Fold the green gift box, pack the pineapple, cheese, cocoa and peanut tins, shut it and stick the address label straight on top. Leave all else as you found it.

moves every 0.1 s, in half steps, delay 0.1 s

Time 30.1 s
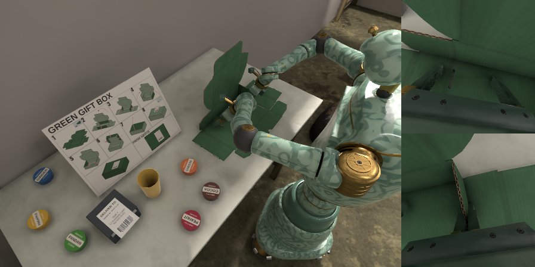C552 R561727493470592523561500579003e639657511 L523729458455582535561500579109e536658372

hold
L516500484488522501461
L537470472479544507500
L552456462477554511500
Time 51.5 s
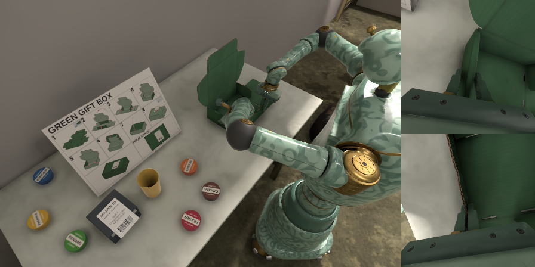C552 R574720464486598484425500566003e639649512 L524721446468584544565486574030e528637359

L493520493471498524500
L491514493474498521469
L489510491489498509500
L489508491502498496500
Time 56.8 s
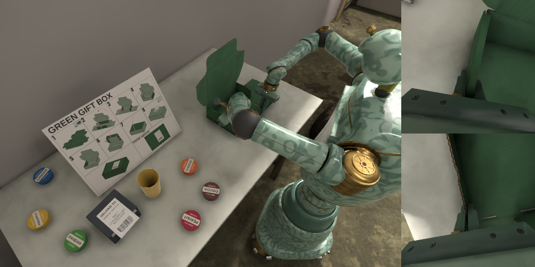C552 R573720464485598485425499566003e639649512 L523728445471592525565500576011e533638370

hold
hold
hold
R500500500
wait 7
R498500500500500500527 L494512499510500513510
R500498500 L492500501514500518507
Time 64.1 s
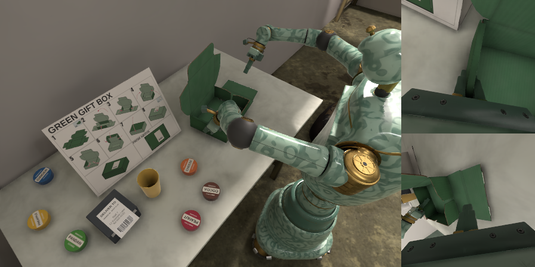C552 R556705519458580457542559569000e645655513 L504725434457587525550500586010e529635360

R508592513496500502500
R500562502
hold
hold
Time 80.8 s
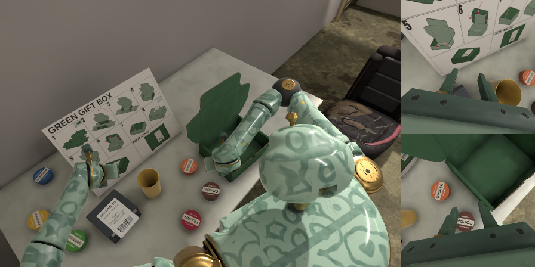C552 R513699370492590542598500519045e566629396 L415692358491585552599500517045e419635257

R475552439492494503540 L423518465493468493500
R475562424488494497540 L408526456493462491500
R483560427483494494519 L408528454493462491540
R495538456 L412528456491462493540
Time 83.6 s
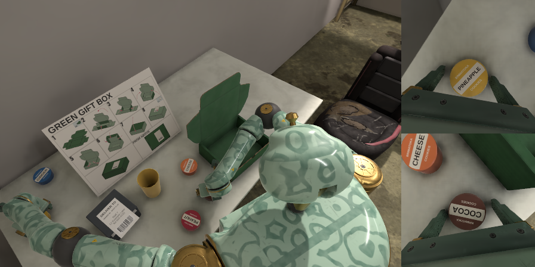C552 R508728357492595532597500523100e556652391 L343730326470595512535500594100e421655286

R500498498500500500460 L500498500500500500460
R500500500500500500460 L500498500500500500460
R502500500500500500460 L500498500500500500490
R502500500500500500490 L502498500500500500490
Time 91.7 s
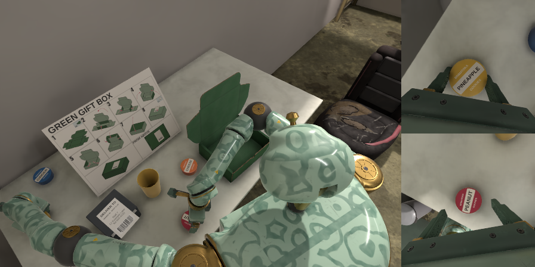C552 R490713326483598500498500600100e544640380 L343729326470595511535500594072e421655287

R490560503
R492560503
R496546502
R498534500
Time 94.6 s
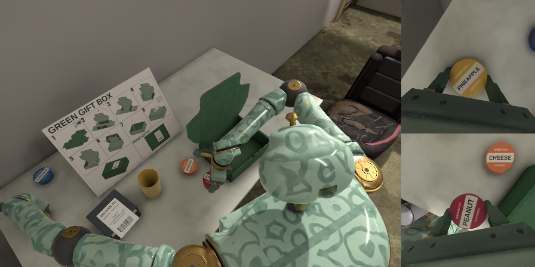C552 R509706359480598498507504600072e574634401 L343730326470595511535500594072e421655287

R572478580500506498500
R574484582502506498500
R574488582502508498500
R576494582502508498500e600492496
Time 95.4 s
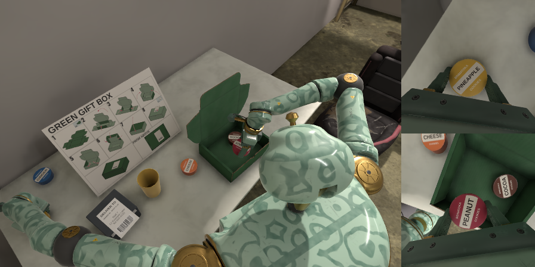C552 R538702392481598501516502599072e618630403 L343729326470595511535500594072e421655287

R563518577
R540512548502504498500
R516504518
hold
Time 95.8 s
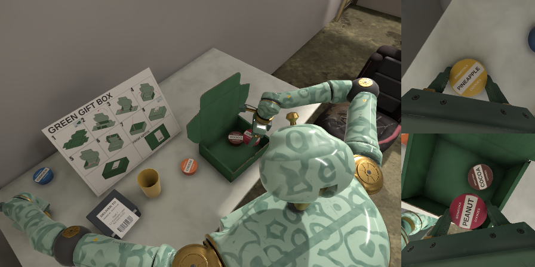C552 R551705408483598503520501598072e630633400 L343729326470595511535500594072e421655287

hold
R498546500
R498588500
R500592500
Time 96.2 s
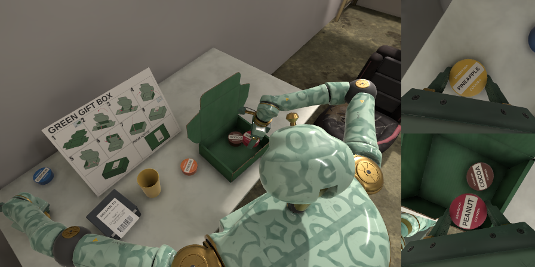C552 R551712408483599503520500598072e630635401 L343729326470595511535500594072e421655287

R500572500
R502550498e489518505
R502534498502500500514
R500516500
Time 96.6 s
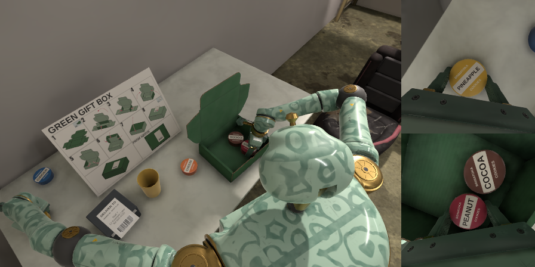C552 R551727408483599503520500598072e626642402 L343730326470595511535500594072e421655286

hold
hold
hold
hold
R500470500 L500474500
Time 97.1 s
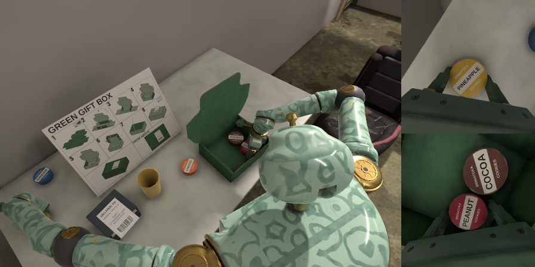C552 R551728408483599504520499598086e626643403 L343729326470595511535500594072e421655286

R500442500 L504452502500500502500
R502434498 L521448506493502511500
R502440498 L540454511486504520500
R502444500 L548458517485504524500
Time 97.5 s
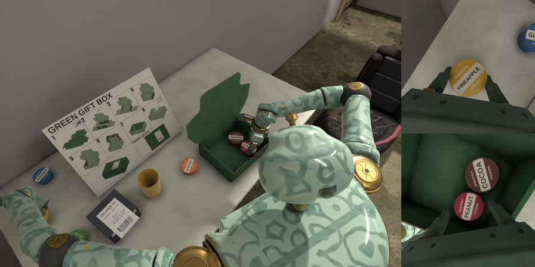C552 R551718408483598504520499598086e628638402 L345722326466594509536503593072e419648280

R518444516500490498500 L559454521481504528500e500466462
R542440535500474496500 L573446526478504535500e501476472
R558442546500466496500 L582438529478506537500e501474492
R564444549500464496500 L588438528476506535500e502468516
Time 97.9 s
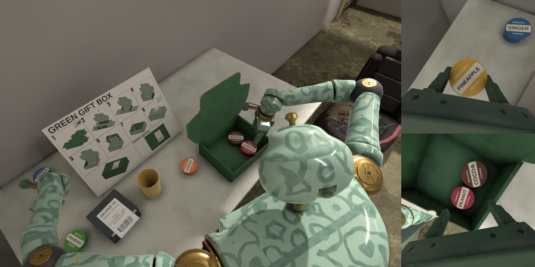C552 R555706412484599503511499599086e633633399 L357712331446584498536524590072e418639271

R567446553500464498500 L592444526476504533500
R569448552500464498460 L593450523477504531500
R571450552500464498460 L597452523479504527500
R571452552498462500465 L601456520478504523500
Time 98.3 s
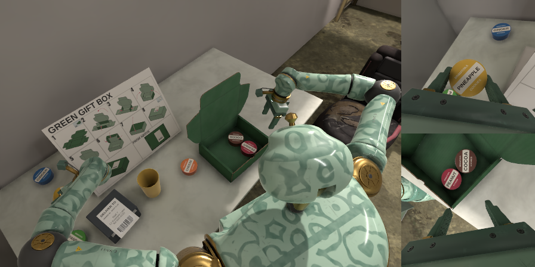C552 R571692425486599497481500598059e642630393 L379698337425565489530549582072e419632276

R571454554496464502500e515484486 L603462520480504520500e530446581
R571454554496464502500 L603466522480504518500
R569452556498464504500 L607470520482502514500
R565454557499464506500 L609474520483502512500
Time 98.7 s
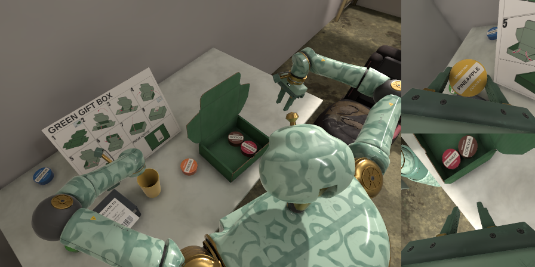C552 R584683435485599492458501591040e646627390 L398691341416552484525562574072e425621292

R563450555497464506500e483490508 L609478520487504510500
R559450556497466506500 L609482522489504505500
R541464540499476506500 L609486523488502503500e574472582
R516484516500490502500 L609488523488502501500
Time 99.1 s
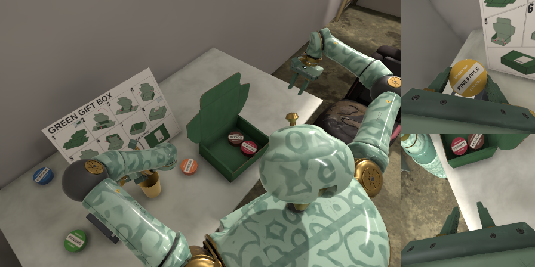C552 R599672448482597484434500575040e643624392 L424685346412543483522571567072e437614310

L611492523492502499500e576486568
L612498527495504495500e573494560
L610502531495504491500e569500552
L608506532497504488500
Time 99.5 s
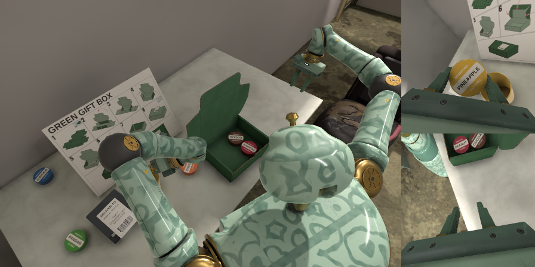C552 R600671449482597484433500574040e641623392 L447683352411543483524574563072e453610325

L609508536498504486500
L607512538500504484500
L606516542504504479500
L604520546505504477500
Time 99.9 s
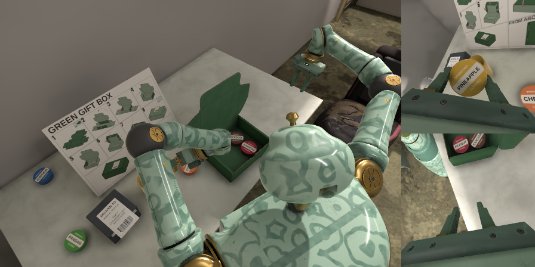C552 R600671449482597484433500574040e641623392 L469685360415551486533571562072e466612334

L599522551505506475500
L595526553507506473500
L593528558510506469500e521550524
L590532564512506464500e515556522
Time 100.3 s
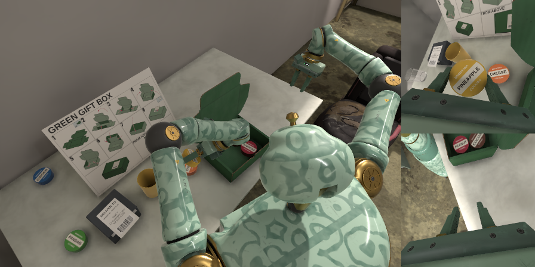C552 R600671449482597484433500574040e641623392 L489690372425566493547560565072e475618340

L580534567514508464500
L577536572516508462500
L571538576519508459500
L566540579523508455500
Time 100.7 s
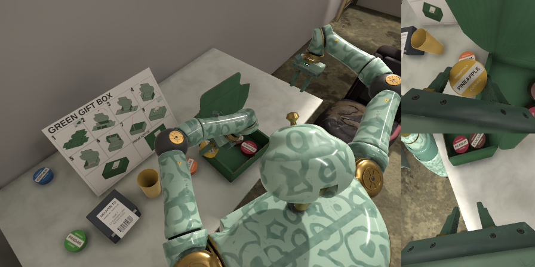C552 R600671449482597484433500574040e641623392 L504696385442581503561542568072e479629344

L562542581525508453500
L558542584525508453500
L539530560518506466500
L519514524
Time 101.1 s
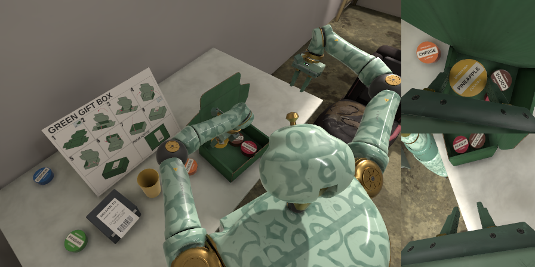C552 R600671449482597484433500574040e641623392 L518705404474594522573505568072e478644345

L506502503
hold
hold
L502502498500500498500
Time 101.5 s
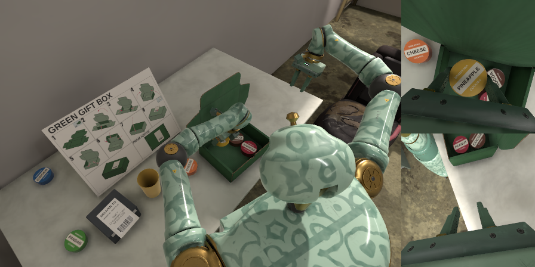C552 R600671449482597484433500574040e641623392 L519706406477594524574500568072e477647345

L502514500
L506554499
L508584501e518542502
L504586502
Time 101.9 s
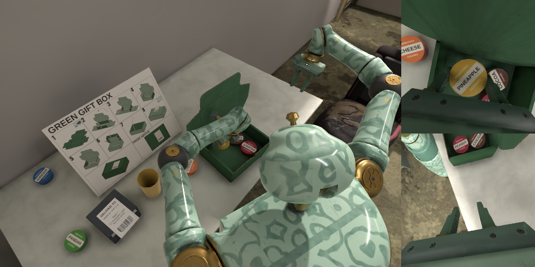C552 R600671449482597484433500574040e641623392 L520714406478595524574500568072e478650345

L502568500
L500548498
L500528498500500500514
L500512498
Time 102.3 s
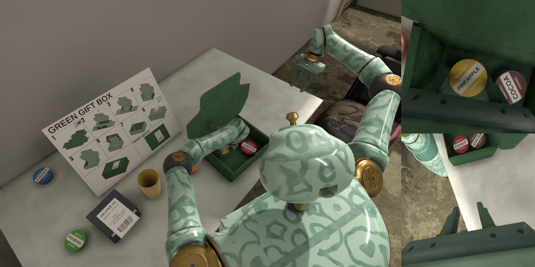C552 R600671449482597484433500574040e641623392 L521728406478595524574500568072e481659345

hold
hold
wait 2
L500470500
L500438500
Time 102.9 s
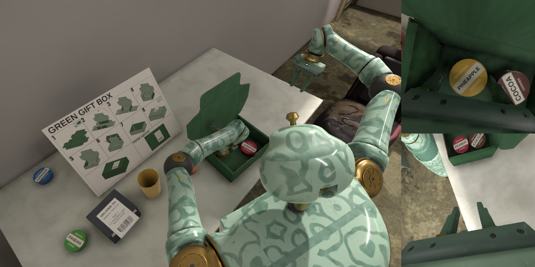C552 R600671449482597484433500574040e641623392 L521729406478595524574500568086e481660345

L500418498
R500498498 L503416494502502496500
L518430480506506479500
L532446462508508461500
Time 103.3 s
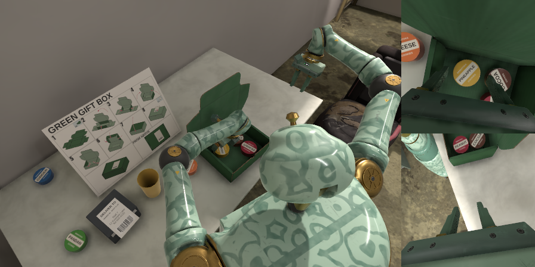C552 R600671449482597484433500574040e641623392 L521713406479595525574499567086e478650345

L530448446511510454500
L519444437513514454500
L492446434511514458500
L464450436508514467514
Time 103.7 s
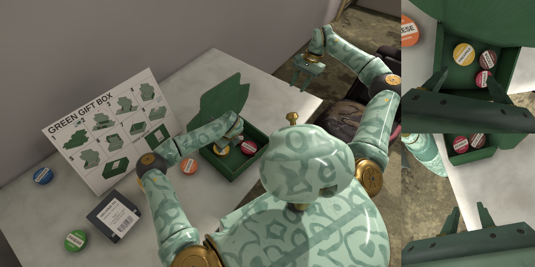C552 R600671449482597484433500574040e641623392 L526701395511594533574470560086e459652338

L437464447505514477500
L420480457504516485500
L412496468502516496500
L405510477498514504500
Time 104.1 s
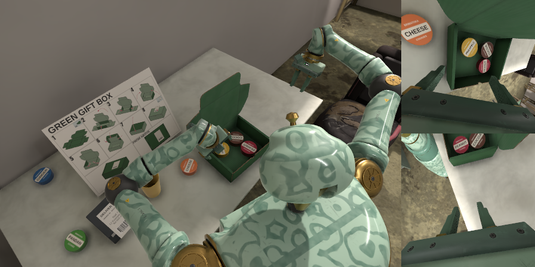C552 R600671449482597484433500574040e641623392 L515692384531588536573454550100e440657322

L408524485496514515500
L412540492493514525500
L428558500488514534500
L442570507485514540500
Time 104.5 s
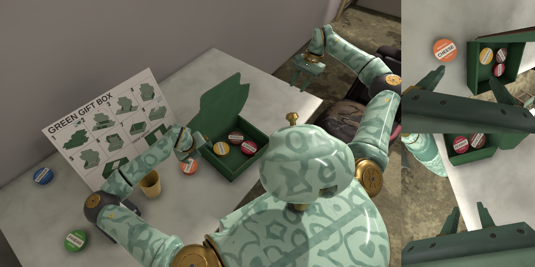C552 R600671449482597484433500574040e641623392 L495697380526592530583462542100e431655311

L465574512483512546500
L484570514485510546500
L493542509491506529500
hold
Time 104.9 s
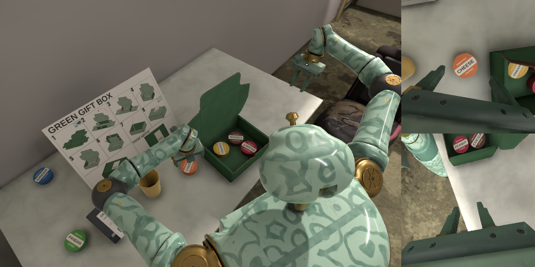C552 R600671449482597484433500574040e641623392 L486712382502598519593491537100e437652320

hold
hold
L500530500
L498560502
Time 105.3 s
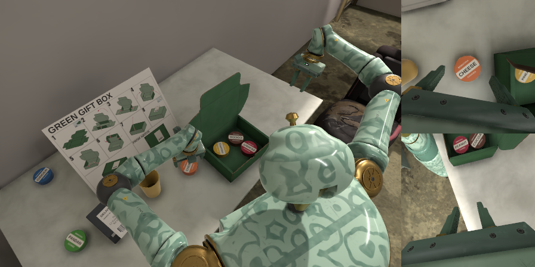C552 R600671449482597484433500574040e641623392 L485715383494598517594500535100e439651322

L498562502
L498546502
L498532500
L498522500
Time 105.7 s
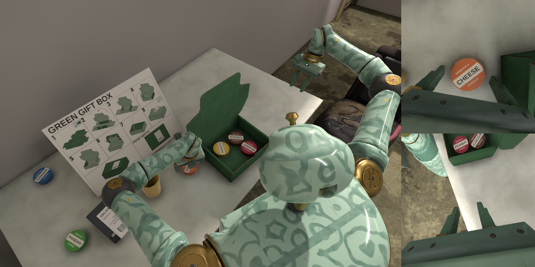C552 R600671449482597484433500574040e641623392 L485727384494598516594500535100e440658322

L500512500
hold
hold
L500498498500500500460
L500498498500500500460
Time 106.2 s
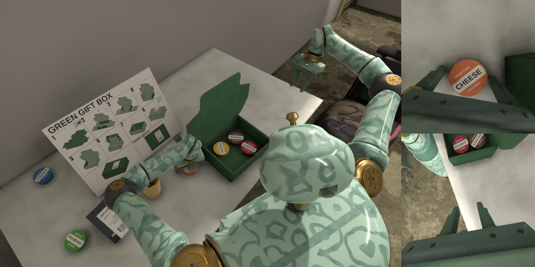C552 R600671449482597484433500574040e641623392 L485730384494598517594499535100e440660322

L500498500500500500460
L500498500500500500460
L500498500500500500490
L500498498500500502490
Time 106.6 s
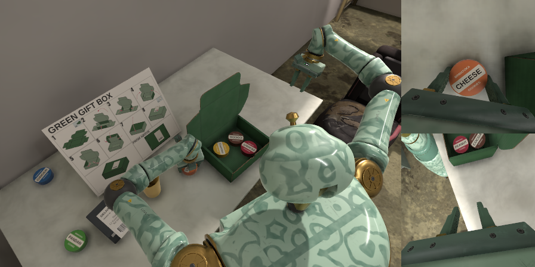C552 R600671449482597484433500574040e641623392 L485730384494598516594499535072e440660322

L500498498500500502490
L502498500500500500500
hold
L500500500
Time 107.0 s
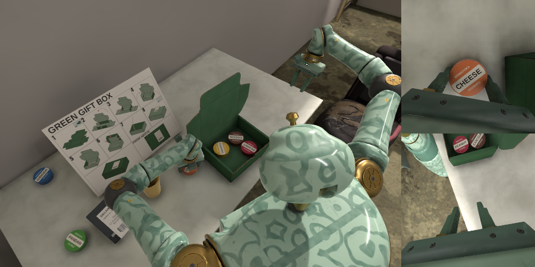C552 R600671449482597484433500574040e641623392 L485730384494598516594500535072e441660322

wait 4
L498500498
hold
hold
hold
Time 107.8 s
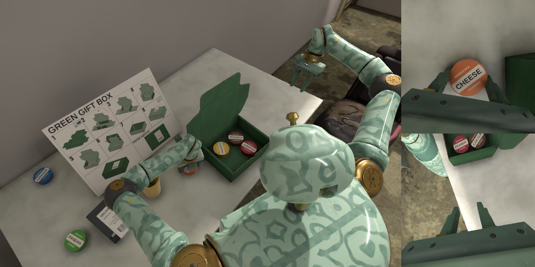C552 R600671449482597484433500574040e641623392 L485730384494598516594500535072e440660322

L500476498
L501450494502500500500
L507430475509500495500
L517424454515502490500
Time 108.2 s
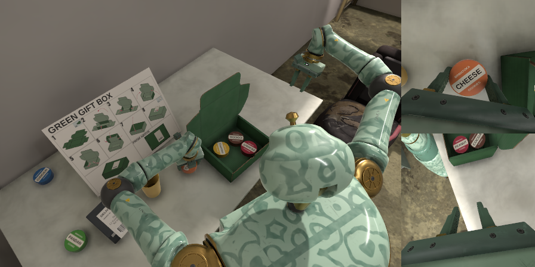C552 R600671449482597484433500574040e641623392 L485725383494598517594500535072e439657321

L538424459517502488500
L564430478515502490500
L585448500509502495500
L594460515504502498500
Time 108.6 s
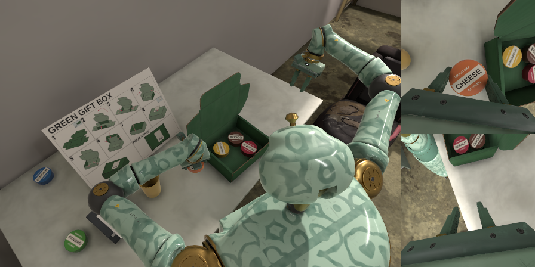C552 R600671449482597484433500574040e641623392 L495708376502596529594488533072e434652316

L598474525
L598486529496502500500
L595496535493502505500
L591506540489502507500
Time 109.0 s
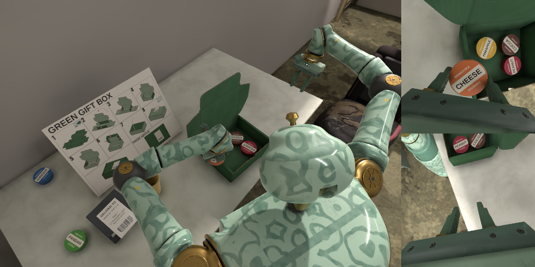C552 R600671449482597484433500574040e641623392 L516703382501596528594489533072e448649331

L589516542485502510500
L581520541483502510500
L549512524
L515502508498502500500
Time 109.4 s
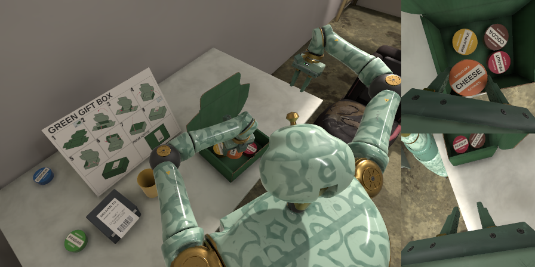C552 R600671449482597484433500574040e641623392 L534707391494598516595500532072e472647344

L498500500
L496500498500500500500
L500506500
L498544500
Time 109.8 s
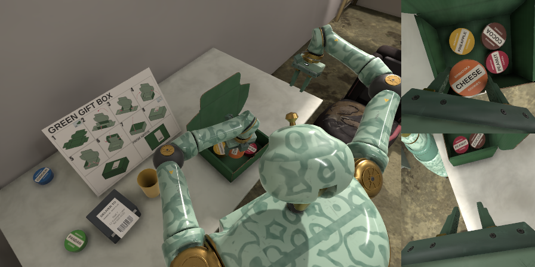C552 R600671449482597484433500574040e641623392 L534707391495598516595500531072e475648345

L496582500
L496586500
L498570500e505552493
L500550498
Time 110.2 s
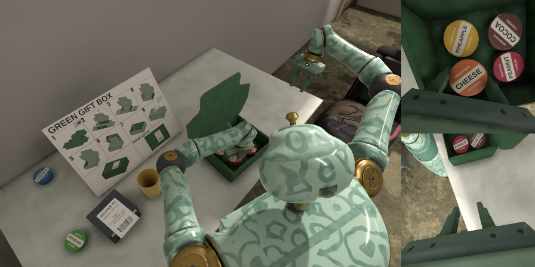C552 R600671449482597484433500574040e641623392 L534723391495599516595500531072e476656344

L500534498500500500514
L500516498
hold
hold
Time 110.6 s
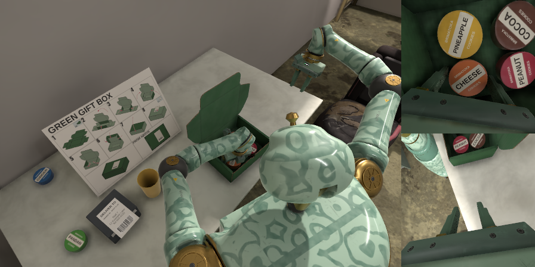C552 R600671449482597484433500574040e641623392 L534729391495599516595500531086e477662343

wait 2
R460488503504500500500 L500470500
R418478508506500497500 L500440500
R400474508506500497500 L498418498
R400476510506500497500 L494412497500502502500
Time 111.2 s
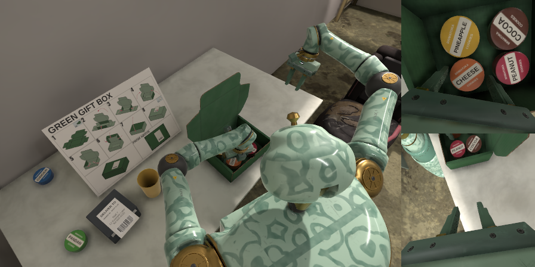C552 R592669450483597486432499574040e637621394 L534723391495599516595500531086e476658344

R404476509 L477412495499518508500
R406478509 L457416491498536514500
R402480505498500502500 L444418488496544517500
R402484501496500502500 L443418491493544513500
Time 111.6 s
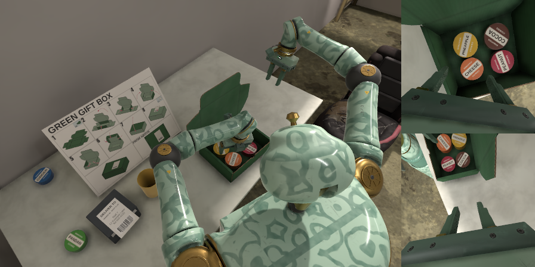C552 R570664452484598488432498574040e621618399 L529704390491598517598506518086e471644344

R403488497494500503500 L445418492493542509500
R411492492494500503500 L445418494495542507460
R445496492 L443420499496544502460
R481498496 L444420501496544500460
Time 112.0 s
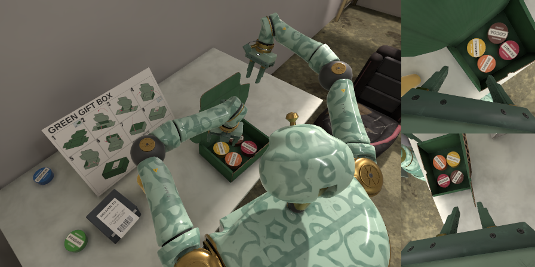C552 R552661452483597484432500574040e601618402 L518689389489598516599513489086e462629338

L444420503498542496486
L444422504497542492500e457474463
R500498500 L439424509499544490500
L438434517501544488500
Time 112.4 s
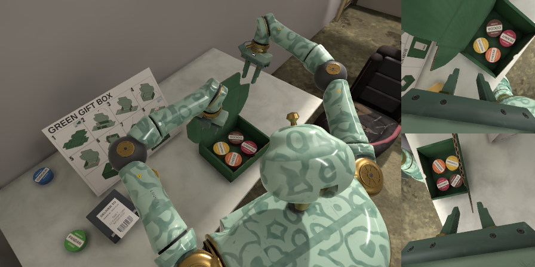C552 R547661451482597484432500574040e599618402 L504669390498599517588509454040e453620330

L444466535504544483500
L455498548506540481500
L474510533503524488500
hold
